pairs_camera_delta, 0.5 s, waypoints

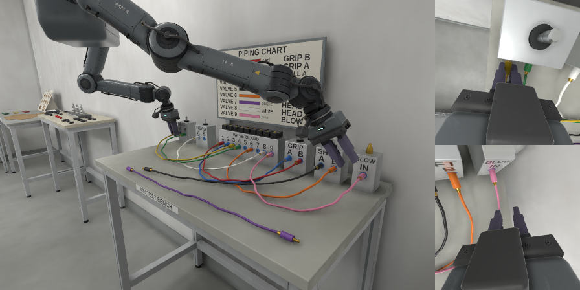R 339 38 677, 54 84 2, 58 -35 -74, 26. L -223 -64 1347, 20 89 42, 70 17 -70, 14. Base. Camera 344, -3 -96 -26

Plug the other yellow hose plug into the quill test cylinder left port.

R: position x=+0 y=+0 z=+0 | L: position x=+10 y=-4 z=+9 rotation rx=+0.3 ry=+0.1 rz=+0.0 grip=-13 | base forward=+0 left=+0 turn_left=+0.0
